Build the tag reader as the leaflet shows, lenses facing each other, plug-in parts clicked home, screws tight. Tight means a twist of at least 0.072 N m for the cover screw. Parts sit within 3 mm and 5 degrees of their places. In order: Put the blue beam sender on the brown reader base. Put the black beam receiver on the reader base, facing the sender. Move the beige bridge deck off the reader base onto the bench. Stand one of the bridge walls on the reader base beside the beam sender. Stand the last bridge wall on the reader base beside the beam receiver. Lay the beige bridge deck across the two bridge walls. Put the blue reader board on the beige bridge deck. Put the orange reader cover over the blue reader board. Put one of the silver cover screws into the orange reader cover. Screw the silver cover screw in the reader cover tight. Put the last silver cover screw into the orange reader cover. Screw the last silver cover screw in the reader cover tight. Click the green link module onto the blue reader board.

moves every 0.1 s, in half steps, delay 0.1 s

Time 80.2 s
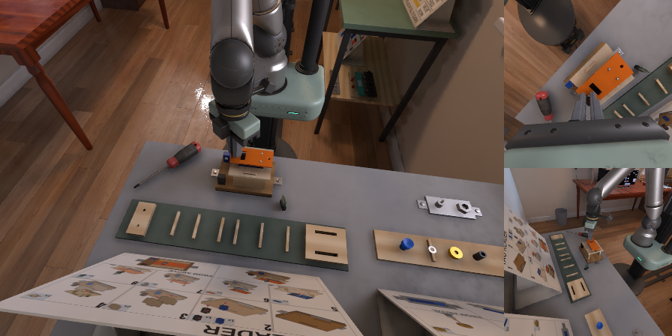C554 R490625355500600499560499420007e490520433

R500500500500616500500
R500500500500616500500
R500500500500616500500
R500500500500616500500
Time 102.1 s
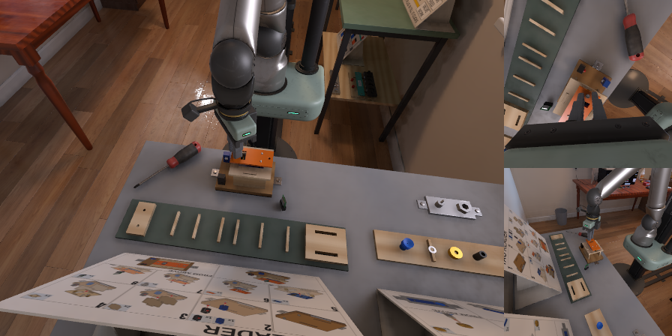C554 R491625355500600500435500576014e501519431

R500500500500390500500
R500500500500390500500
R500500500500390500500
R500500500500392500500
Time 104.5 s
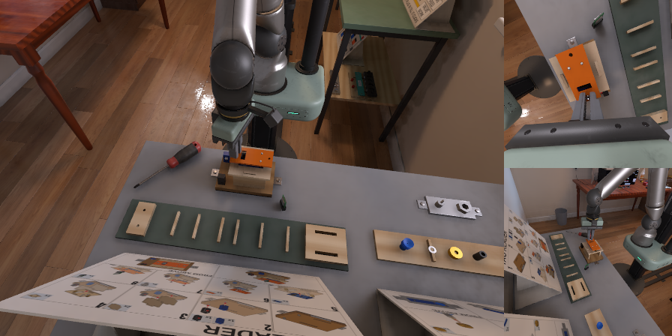C554 R491626355500600500451500413007e496520432

R500500500500608500500
R500500500500610500500
R500500500500610500500e504500499
R500500500502608499500
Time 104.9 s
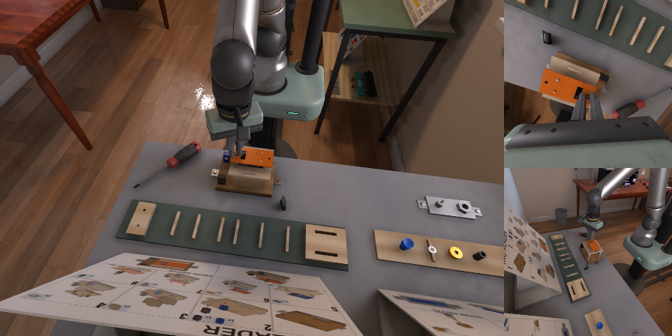C554 R491626355500600500402500479007e499519431

R500500500502610499500
R500500500500610500500
R500500500500608500500
R500500500500610500500
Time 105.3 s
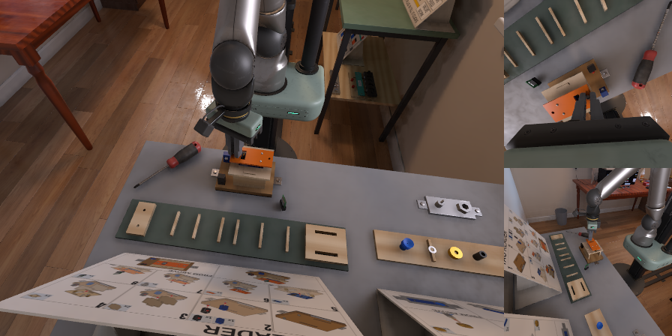C554 R490626355500600500419500558007e500519431

R500500500500610500500
R500500500499610498500
R500500500500610500500
R500500500500610500500
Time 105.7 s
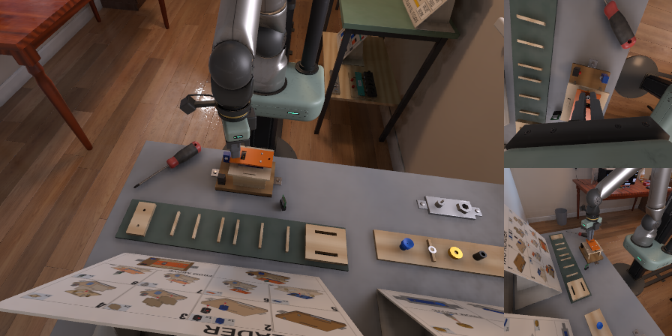C554 R490626355500600500490500599008e503519430

R502500499500610500500
R500500500500612500500
R500500500500610500500
R500500500500610500500
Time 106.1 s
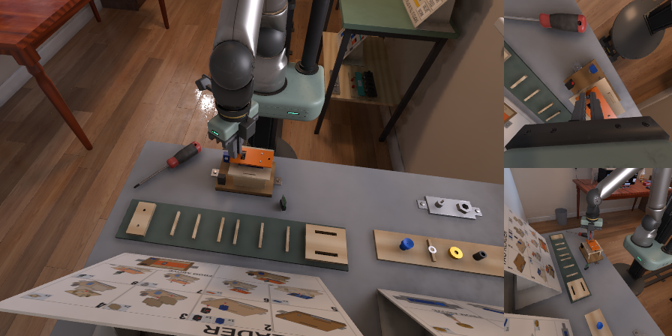C554 R490626355500600500568500573008e505519430

R500500500500610500500
R500500500500602500500
R500500500501562502500
R500500500501522502500
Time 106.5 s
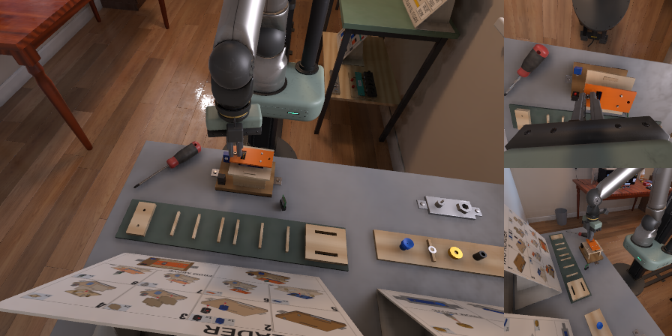C554 R490626355500600500600500506008e507519430

hold
hold
hold
R500500500500500500510
R500500500500500500507
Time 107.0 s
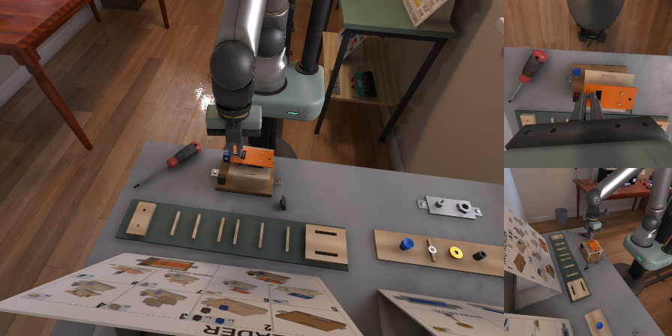C554 R490626355500600500600500502009e507519430

hold
hold
R500494500
R500484500
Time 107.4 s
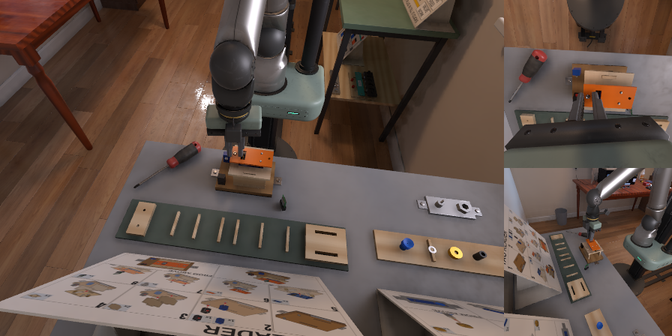C554 R490626355500600500600500501014e507519430

R491476492497486500504
R474470479494464499500
R459478468494444499500e477504490
R449494458493432500500
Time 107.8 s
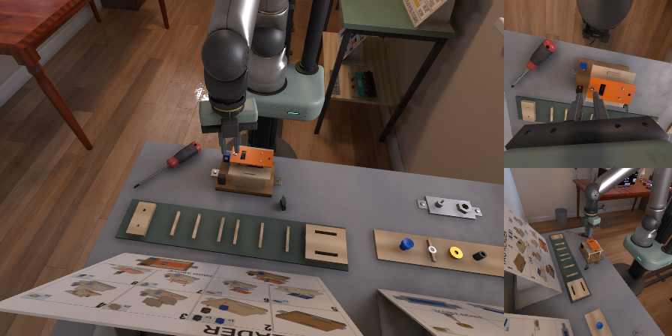C554 R487620352500600498598500520018e507519431

R443504453492426503500
R445506453491424504500
R445506453489424506500
R444506455489424506500
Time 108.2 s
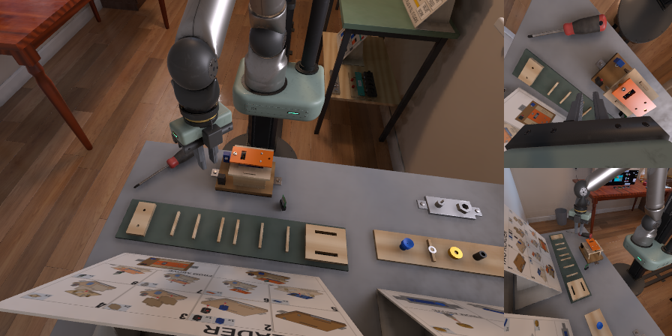C554 R475621341501600492571505570018e500522424

R447504455490424507500
R444504455490424510500
R444506455488424511500
R444506455488426511500
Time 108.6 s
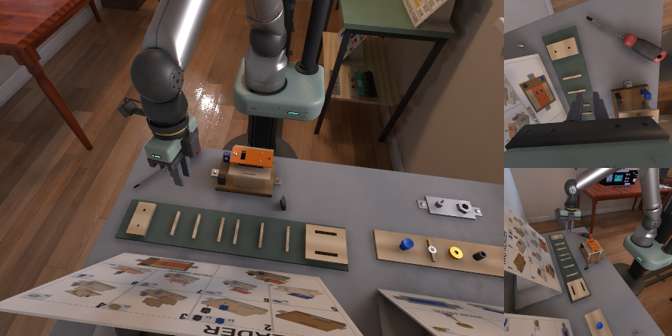C554 R461622330502599484513515598018e489527416

R445506453490426513500e447528479
R445506453490424513500
R444506455489426516500
R447506455488426517500
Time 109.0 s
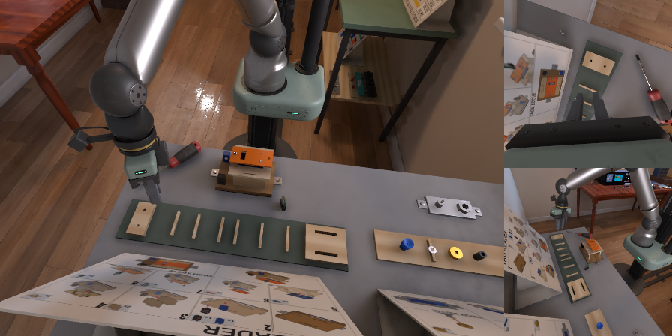C554 R450623321503598479463521590018e480532413

R447506455489426518500
R444504455489426518500
R445504453487426520500
R444506455488428521500
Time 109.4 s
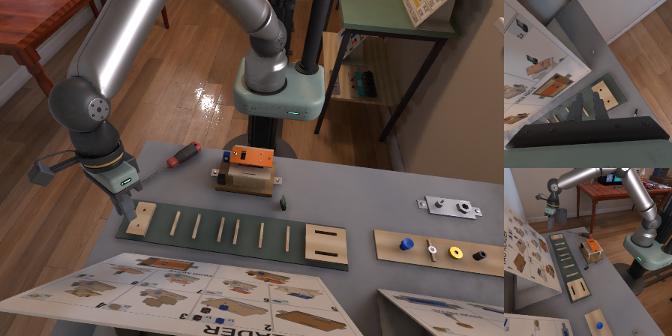C554 R438624311504596472417519553018e469541408

R445508453488428524500
R447510452488428524500
R456520458490442520500
R473534463492464513500
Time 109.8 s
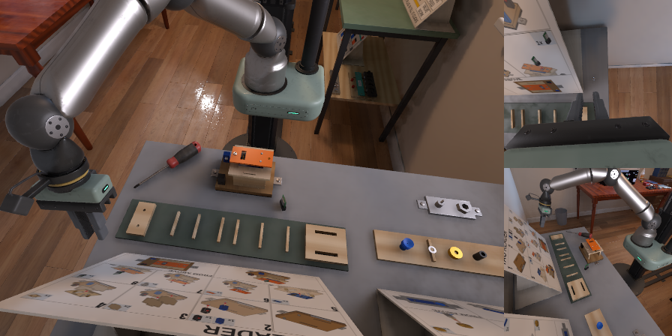C554 R426626300505594466400505501018e459553403

R489542471496482508500
R499544478498492504500
R502544483
R501540484
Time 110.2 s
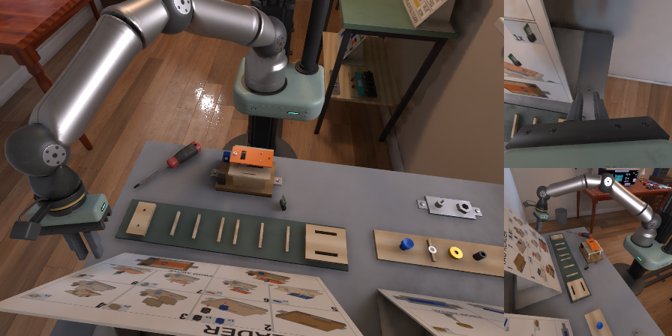C554 R423636294504593464401500488018e455565397

R502534486
R501522492
R499512496
R499504498
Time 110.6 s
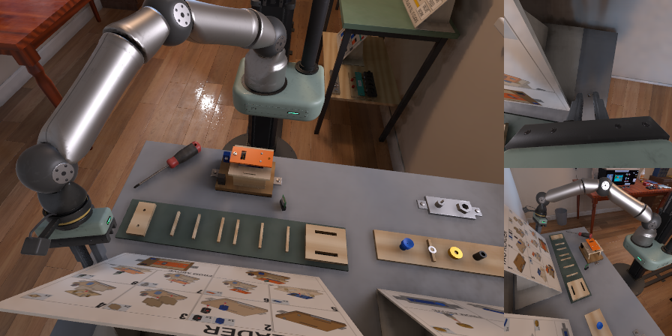C554 R423642292504593464401500488018e455568395

hold
hold
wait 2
R500504500500504500500
R500510500500508500500
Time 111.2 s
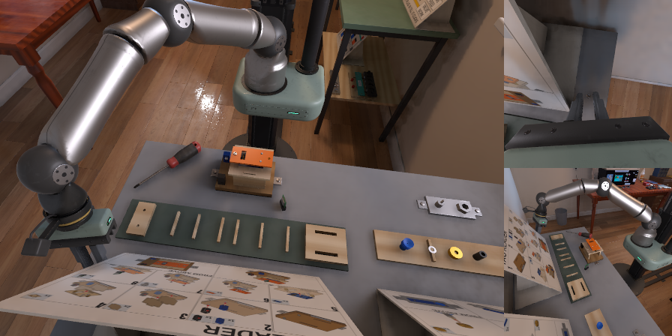C554 R423642292504593464401500488018e455568395

R500516500500506500500
R500522500500504500500
R500520500
R502512499
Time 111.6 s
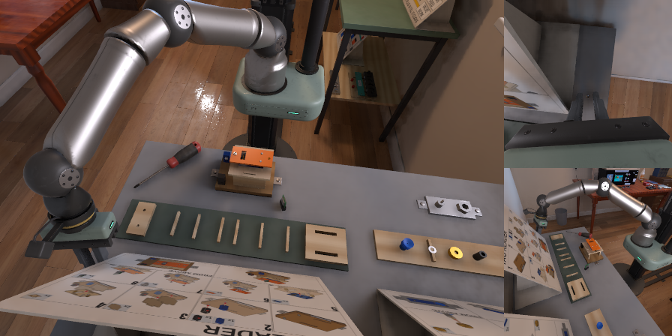C554 R423645292503593464400500492018e455569394

hold
R500502500
R498500501500500500482
hold
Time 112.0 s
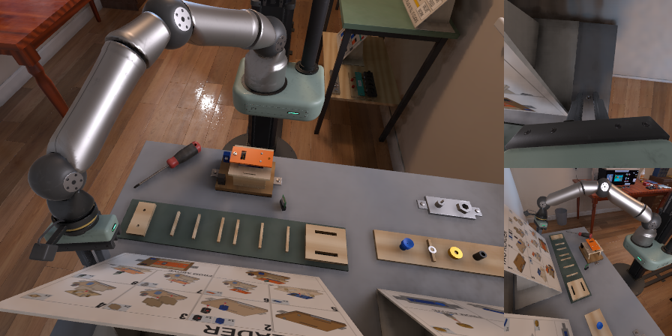C554 R423647292503593464400500493018e455569394

R500500500
hold
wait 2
R501494504
R500486513e494486515
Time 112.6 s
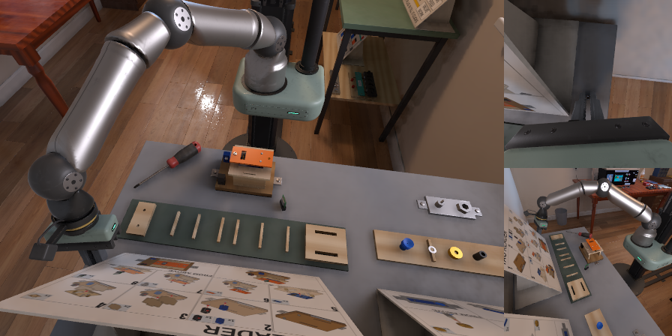C554 R423647292503593464400500493008e455569394

R502470526
R507462537
R533460545
R558468551502498499500
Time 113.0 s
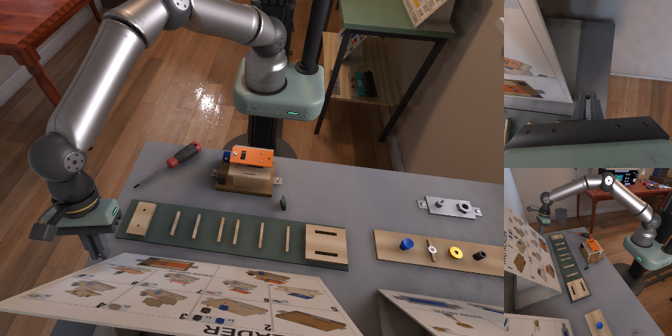C554 R425640298502593464400500493008e455562399

R577472553502496499500
R582476554502496499500
R584478552500494500500
R585478551
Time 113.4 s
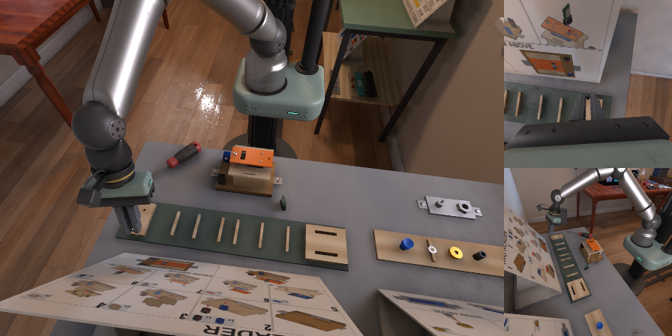C554 R444634312503593464401500489008e464542412

R585478551502496499500
R585478551502496499500
R583478551502494499500
R584478550
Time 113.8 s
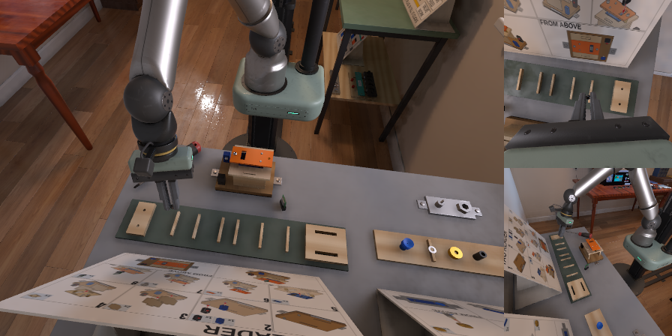C554 R463629323505593464401500486008e474530422

R583478551502496499500
R585478551500496500500
R585478551500496500500
R584478550502494499500
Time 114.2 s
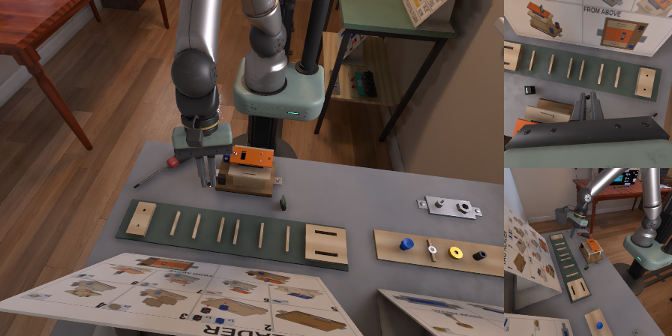C554 R480624333505593464401499484008e484523430

R584478550502494499500
R584478550
R585478551500496500500
R581484549500494500500
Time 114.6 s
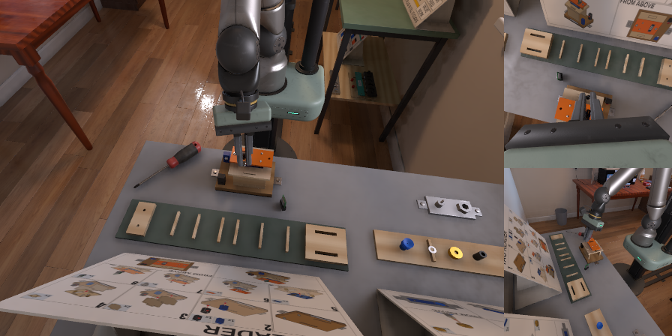C554 R499619345507593464402500481008e498517440

R563504538
R540522523502498499500
R517524510
R507518502
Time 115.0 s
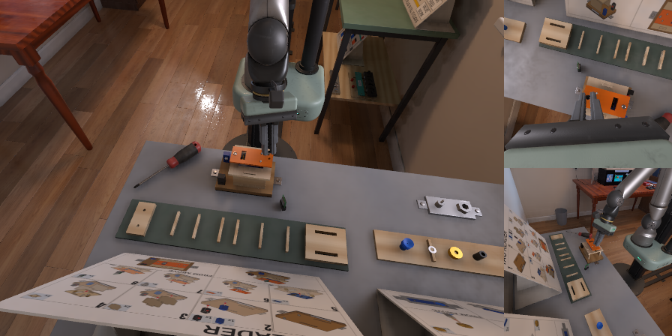C554 R511621352508593465402500478008e507515447

hold
R500502500
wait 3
R497502500
R497504500
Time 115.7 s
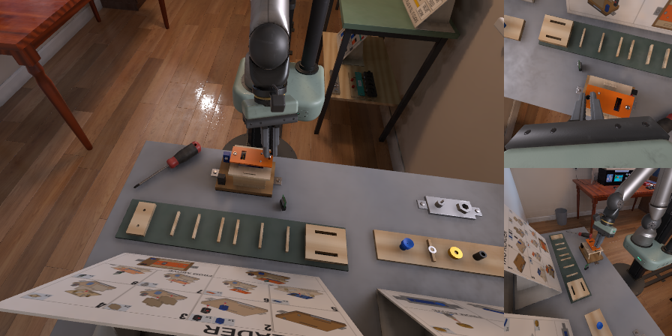C554 R511623352508593465402500478008e506515446

R497506500502500499500
R500508500
R500508500
hold
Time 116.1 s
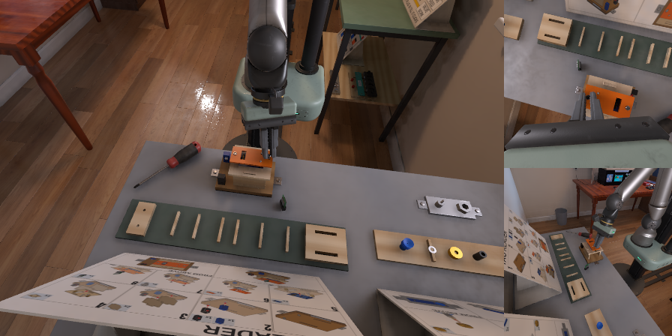C554 R510624352508594466402501478008e505516445

R500502500
hold
hold
hold
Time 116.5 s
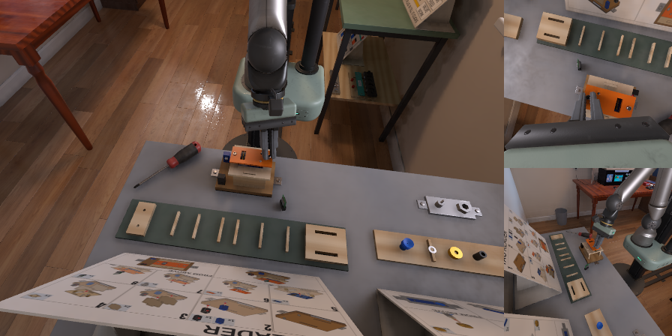C554 R511625352508594466402500478008e505516444

R500500500500500500510
R500500500500500500506
hold
hold
R500494500
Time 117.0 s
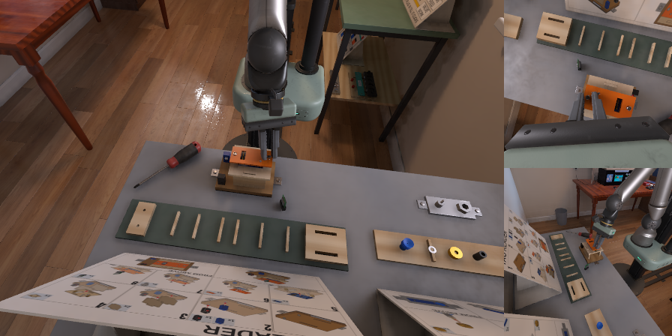C554 R511625352508594466402500478014e505516444

R500484500
R500476500502484506500
R500472500503456518500
R500476500504438522503
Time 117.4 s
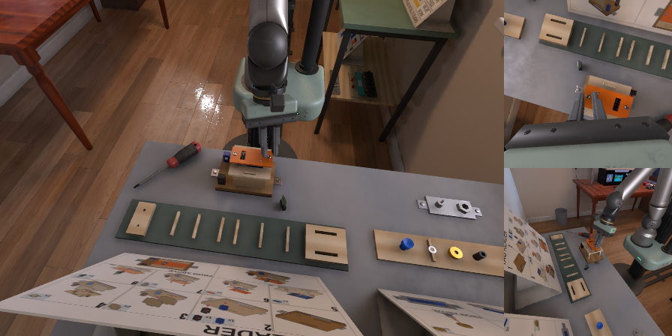C554 R511621352508594467405497469014e507515446

R500482500505430524500
R500490500505424524500
R500492500505424524500e480504490
R500494500504424522500e476504488
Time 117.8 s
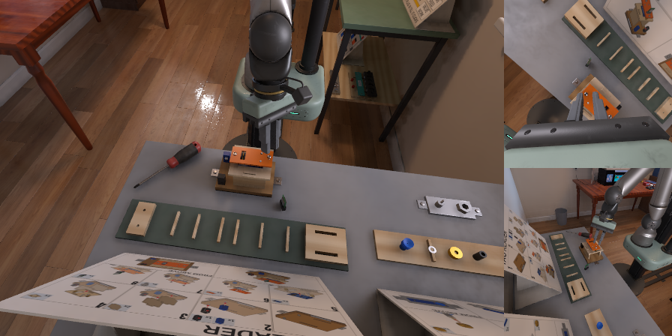C554 R511617352507596474432485428017e506515446

R498496501506424521500
R502498499506424518500
R500498500508424517500
R498498501506424515500
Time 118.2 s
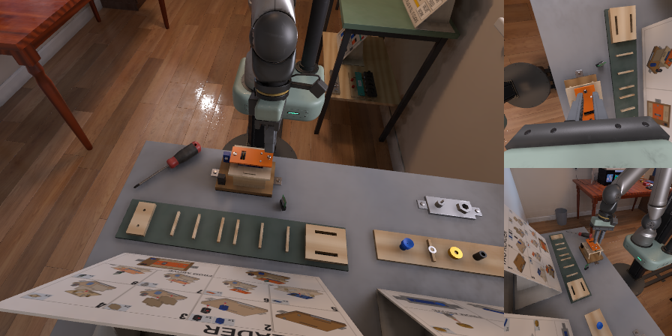C554 R511616352505598481486482403017e500516443

R500500500508424514500
R500500500508422511500
R502500499508422511500
R500502500507422510500
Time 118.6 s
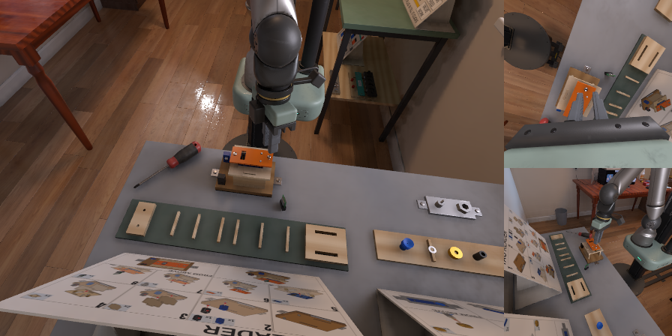C554 R511616352503599489546489412017e494518438

R500506500508422507500
R500510500509426506500e453520473
R500518500508430504500
R500522500507446502500
